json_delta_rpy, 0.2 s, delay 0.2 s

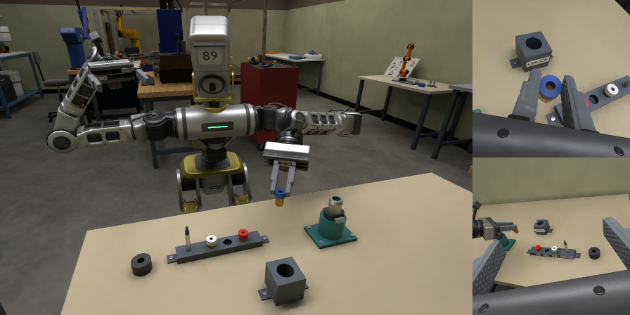R 283 -269 366, 88 41 -22, 42 -91 -3, 110. L 544 79 153, 75 -41 -52, -49 -87 0, 24. Base. Camera 1049 -140 484, -89 20 -42, 22 98 0

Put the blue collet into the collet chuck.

{"left": {"position": {"x": 1.1, "y": 44.0, "z": 7.8}, "rotation": {"roll": -1.0, "pitch": -1.3, "yaw": 3.5}, "grip": 0.00}}
